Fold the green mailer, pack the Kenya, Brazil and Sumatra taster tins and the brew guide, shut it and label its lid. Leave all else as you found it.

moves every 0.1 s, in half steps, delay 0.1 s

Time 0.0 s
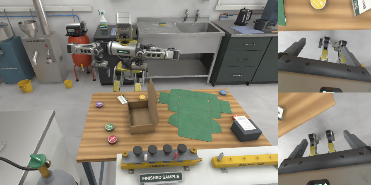C537 R419692555500600500402500517110e357649590 L496694549500600500402500517110e564650568

hold
R500496500 L500498500
R500488500e500490500 L500490500e500490500
R500478500e500478500 L500478500e500476500
R500468500e500466500 L500466500e500464500
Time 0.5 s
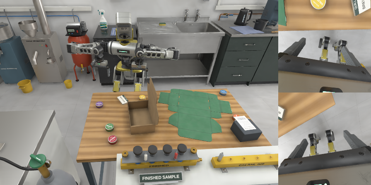C537 R419690555500600500402500517110e357647590 L496691549500600500402500517110e564648568

R500460500e500460500 L500458500e500460500
R500450500e502454500 L500450500e498456500
R500450500e502456500 L500450500e498456500
R500456500e500458500 L500456500e500460500
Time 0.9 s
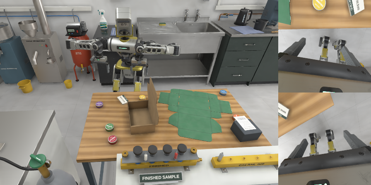C537 R419680555500600500402500517110e357638590 L496681549500600500402500517110e564639568

R500460500e500460500 L500460500e500460500
R500462500e500460500 L500462500e500460500
R500460500e500460500 L500460500e500460500
R500462500e500460500 L500462500e500460500
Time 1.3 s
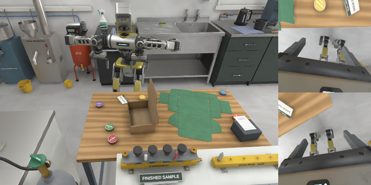C537 R419671555500600500402500517110e357629590 L496673549500600500402500517110e564630568

R500460500e500460500 L500460500e500460500
R500460500e500462500 L500460500e500460500
R500462500e500462500 L500462500e500462500
R500464500e500462500 L500464500e500464500
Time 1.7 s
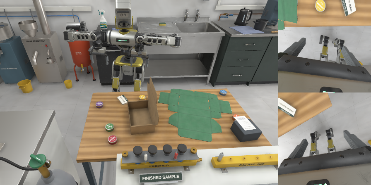C537 R419663555500600500402500517110e357621590 L496664549500600500402500517110e564621568

R500466500e500464500 L500466500e500464500
R500462500e500464500 L500462500e500462500
R500464500e500464500 L500464500e500462500
R500464500e500462500 L500464500e500464500
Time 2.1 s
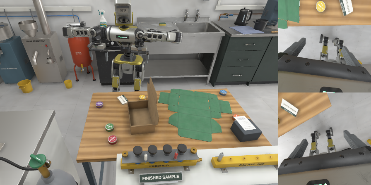C537 R419655555500600500402500517110e357613590 L496656549500600500402500517110e564613568

R500462500e500462500 L500462500e500464500
R500462500e500464500 L500462500e500464500
R500464500e500464500 L500464500e500464500
R500466500e500464500 L500466500e500464500
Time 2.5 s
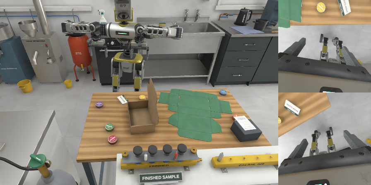C537 R419647555500600500402500517110e357605590 L496648549500600500402500517110e564606568

R500468500e500464500 L500468500e500464500
R500474500e498468500 L500474500e502468500
R500486500e498480500 L500484500e502478500
R500496500
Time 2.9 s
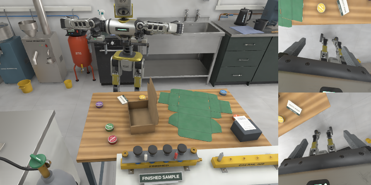C537 R419642555500600500402500517110e357598590 L496643549500600500402500518110e564599568

hold
L500500500
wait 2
L500500498
L502510492496498499500
